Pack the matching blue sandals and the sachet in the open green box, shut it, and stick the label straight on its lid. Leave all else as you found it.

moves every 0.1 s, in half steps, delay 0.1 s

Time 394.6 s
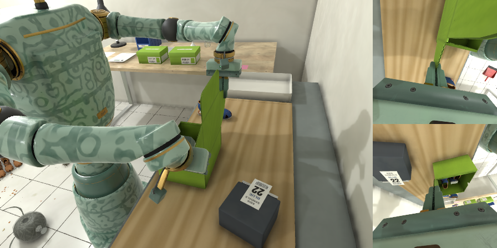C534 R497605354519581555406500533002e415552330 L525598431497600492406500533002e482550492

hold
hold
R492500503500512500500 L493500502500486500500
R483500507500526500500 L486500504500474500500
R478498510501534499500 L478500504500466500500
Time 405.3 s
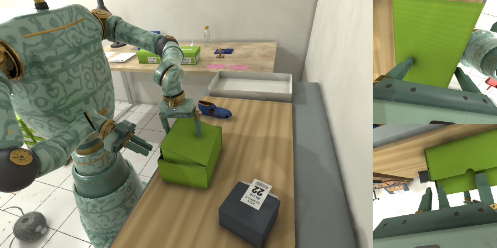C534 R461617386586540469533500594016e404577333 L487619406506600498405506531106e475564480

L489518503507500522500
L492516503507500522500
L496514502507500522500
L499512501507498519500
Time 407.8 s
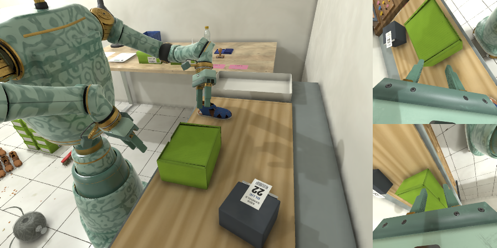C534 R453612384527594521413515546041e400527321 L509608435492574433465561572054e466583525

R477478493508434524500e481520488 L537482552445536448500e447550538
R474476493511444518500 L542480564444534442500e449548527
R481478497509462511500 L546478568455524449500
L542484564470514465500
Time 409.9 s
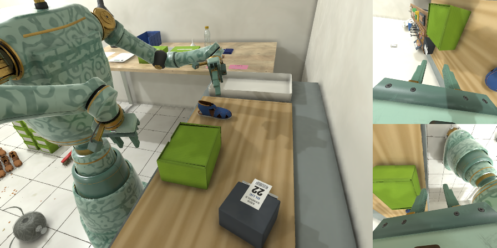C534 R448607381503594534400500508041e396530316 L523602451496539408517591538040e459592528

B516486485
B519483483
B522481481
B524479478
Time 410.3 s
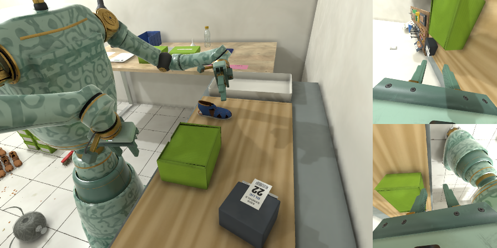C534 R449608369505594534401500512041e394530306 L527602436492539408519591537040e468592515

B525478477
B526477476
B527477476
B527477476
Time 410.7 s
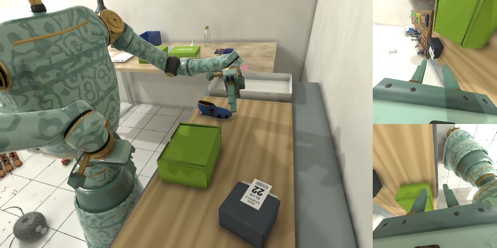C534 R450608351507594534402500519041e391530291 L533602412486539409521591536040e479592495

B526477477
B524478478
B523480479
B521482481
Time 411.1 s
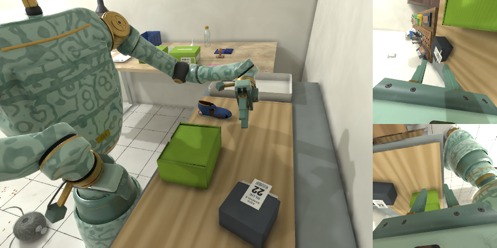C534 R450608333509594534403500526041e387530278 L537602389480539410524591535040e489592475

B518485483
B515487487
B511490490
B508493493
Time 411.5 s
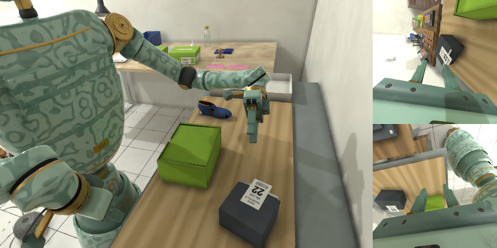C534 R450608321511594533405500530041e384530270 L538602373476539411525591534040e494592463

hold
hold
hold
hold
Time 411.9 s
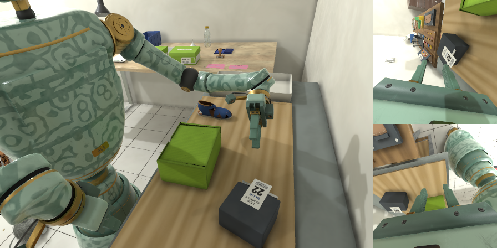C534 R450608319511594533405500531041e384530269 L539602370475539412525591533040e494592461

hold
hold
hold
R502500507500500500493 L500502500500500500497
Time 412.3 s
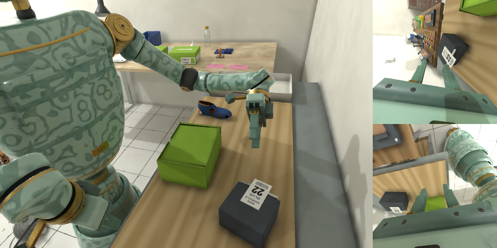C534 R450608319511594533405500531041e384530269 L539602370475539412525591533040e494592461

R517500532 L511522494
R536502562500500500491 L525546487500500500496
R553504588 L537570485
R563504604500500500490 L544580483
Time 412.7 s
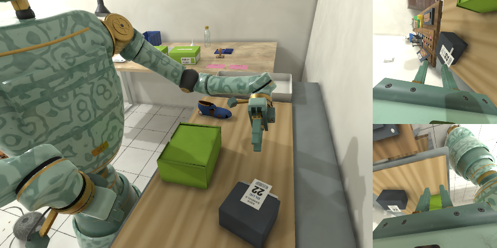C534 R455608328511594533405500531024e397529272 L542609368475539412525591533033e495592454

R563504610e618488560 L541578481501498499500
R563502610500500500493e610494566 L534568482
R563502610e604498576 L516542488
R565504611501500499495 L502518491
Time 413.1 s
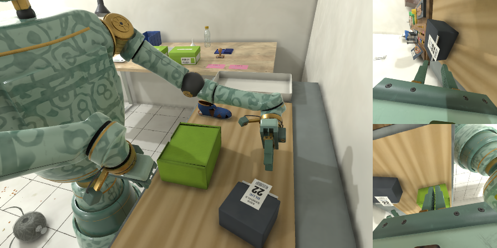C534 R469609350510594532405499531005e421528286 L550625364475539412525591533033e498589441

R565502611 L498502496
R563502607
R553502590
R541502571
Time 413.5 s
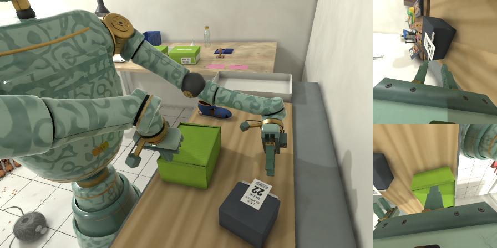C534 R482610373510594533405500531000e437531304 L549626363475540412526591534033e498589441

R524500540
hold
hold
hold
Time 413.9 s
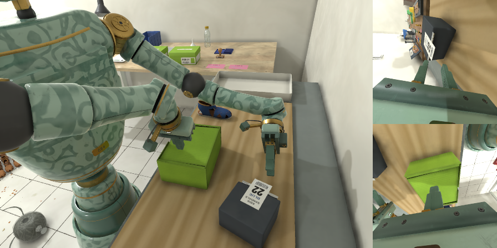C534 R487611380511594533405500531000e440532308 L550626363475540412525591534033e498589441

hold
hold
L483502480
L468504461
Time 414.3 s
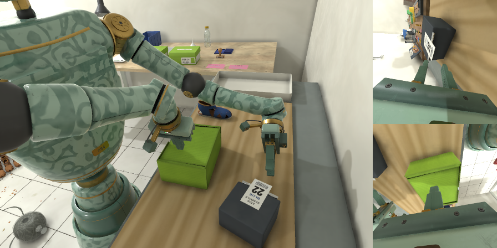C534 R487611380511594533405500531000e440532308 L549626362476540412525591534033e498590441

L462500455
L469496462
L480494474
L488496487
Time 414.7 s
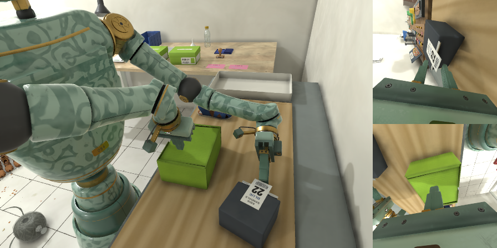C534 R487611380511594533405500531000e440532308 L543626354475540412526591534033e495593440

L494498495
hold
L500498500499502499467
hold
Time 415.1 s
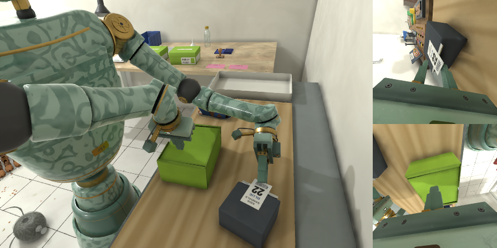C534 R487611380511594533405500531000e440532308 L542626353475540412526591534025e494593439

L497498500500500500500
hold
hold
L500500500
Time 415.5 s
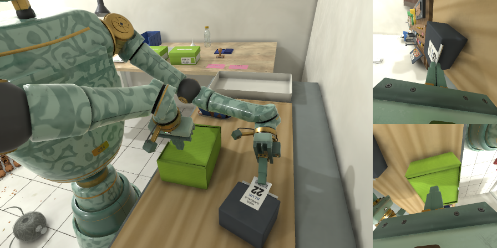C534 R487611380511594533405500531000e440532308 L541625353475540412526591534000e494594440

hold
hold
L500476500
L497454503
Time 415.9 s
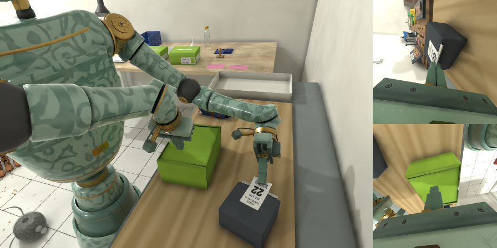C534 R487611380511594533405500531000e440532308 L541624353475540412526591533000e494594440

L488440516
L474444533500498500500
L455456554503494500500
L443468570505490497500
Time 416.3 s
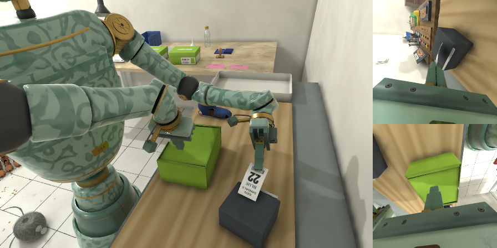C534 R487611380511594533405500531000e440532308 L537613360478541412525590535000e492596453

L441472579507486495500
L441470581507486495500
L444470581508486497500
L442470580508484497500
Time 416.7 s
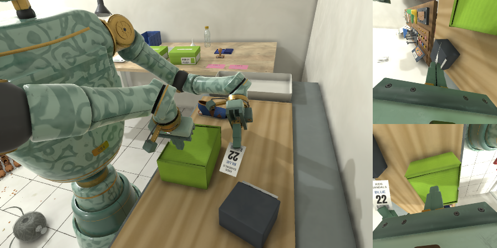C534 R487611380511594533405500531000e440532308 L525607377489547413524587544000e482596477

L438474579508482497500
L433480575508482497500
L425492567507484495500
L420502560507486495500
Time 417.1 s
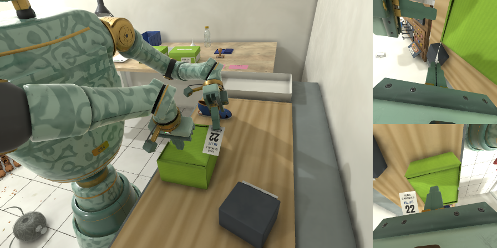C534 R487611380511594533405500531000e440532308 L512603393503553415521583552000e470590498

L418510553505488497500e405490555
L423512544e404498538
L448510529501496499500e433498521
L477506514e466498508
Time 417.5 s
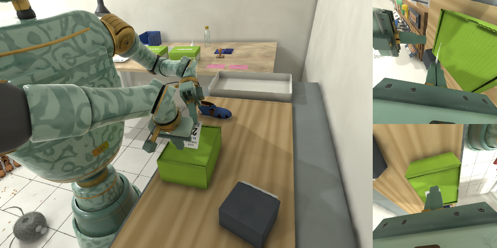C534 R487611380511594533405500531000e440532308 L497605402509555417519581556000e452588507

hold
L499502501
hold
hold
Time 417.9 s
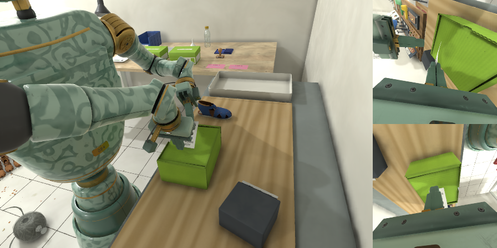C534 R487611380511594533405500531000e440532308 L496606403509555417519581556000e450589507

R507504525e514496529 L502514504
R516510549e524504548 L502530510
R518520558 L504536514
R516530552 L504534514
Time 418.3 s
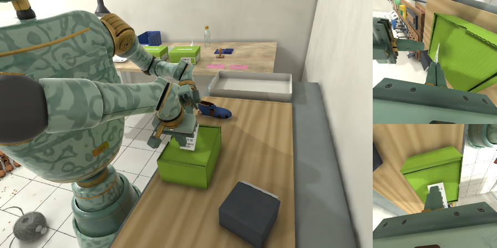C534 R489613388510594533405500531000e444533316 L497611405509555417519581556000e447590507

R510538533 L502534513
R505542518 L502532513
R502534507 L502520507
R500524503
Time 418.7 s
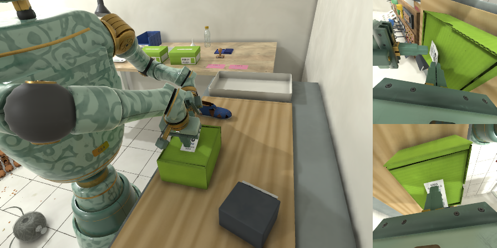C534 R491621393511594533405500531000e446540321 L497617407509555417519581556000e444590506

R499518499
R499516499 L499498501500500500514
L499498501
R500514497 L499496501
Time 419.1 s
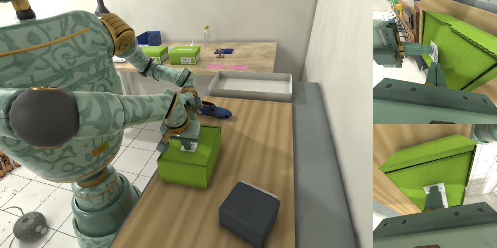C534 R491623393511594533405501531000e446541321 L497617407509555417519581556014e444591506

L500496500
L503496503
L510490522
R500510497 L515482546501500501514e491472522
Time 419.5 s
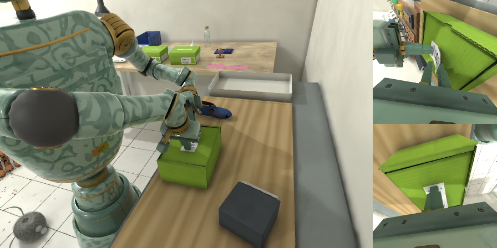C534 R491623393511594533405501531000e446541321 L498616409509555417519581556014e444589508

R500500497 L521468561
R501490501 L524456569500500500519
R507486522 L524446572
R512488543 L523440574500502500513
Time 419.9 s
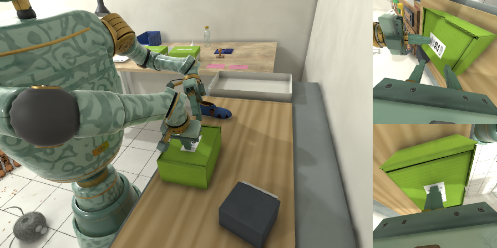C534 R492622395511594533405500531000e447541323 L503607423509555417518581556047e441580514

R509500538499500501500 L521444567
R505510521 L519454554
R502516504 L510472531
R500516500
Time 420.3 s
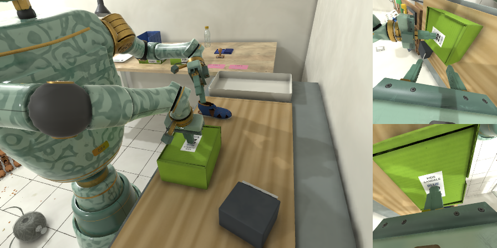C534 R493623400510594532405500531000e448543329 L506598434509555417519581556060e440574517

R500512497
R500510497
R500500497
R500490503
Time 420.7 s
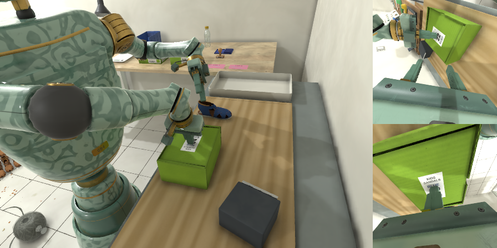C534 R493623400510594532405500531000e448543328 L506598435509555417519581556060e440574517

R507486522
R512488543
R509500538
R505510518e501522514
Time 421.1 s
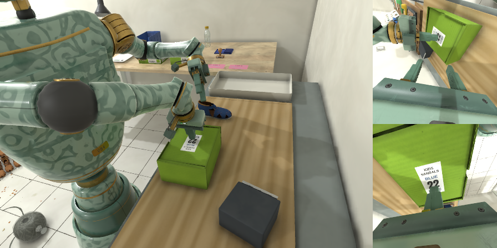C534 R495621407510594532405500531000e449544334 L506598435509555417519581556060e440574517

R502516504
R500518500
hold
hold
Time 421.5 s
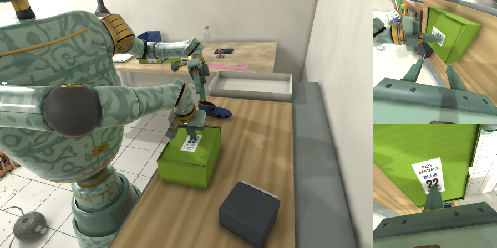C534 R496623407511594533405500531000e449547335 L506598434509555417519581556060e440574517

hold
hold
R497480497500500500510
R494450489500500500525
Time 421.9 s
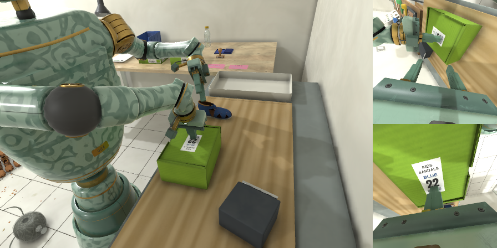C534 R495622407511594532405500531009e449546334 L506598435509555417519581556060e440574517

R480432466
R465436440500500500517
R457446425
R454458416500500500516e467450414 L500500500
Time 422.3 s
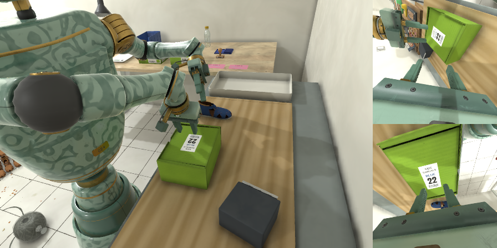C534 R489609396511594532405501531042e446535320 L506598434509555417519581556060e440574517

R451462414
R451464414500500503512
R456468420
R462476434499498501500
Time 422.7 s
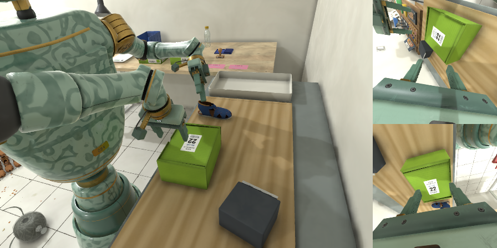C534 R480601379511594533405500532070e436527303 L506598435509555417519581556060e440574517

R478486462
hold
hold
hold
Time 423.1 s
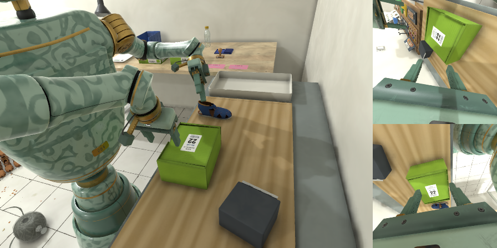C534 R477600374511594532405500531070e433526299 L506598435509555417519581556060e440574517

hold
R499498499
hold
hold
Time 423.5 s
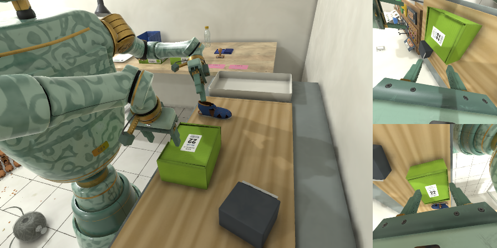C534 R477600374510594532405500531070e433525299 L506598435509555417519581556060e440574517

hold
hold
hold
hold
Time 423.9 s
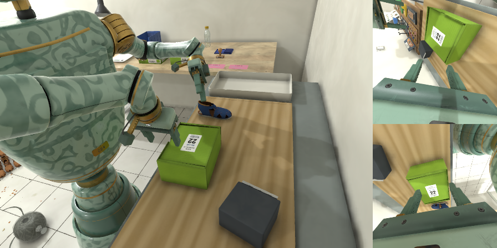C534 R477600374510594532405500531070e433525299 L506598435509555417519581556060e440574517

done
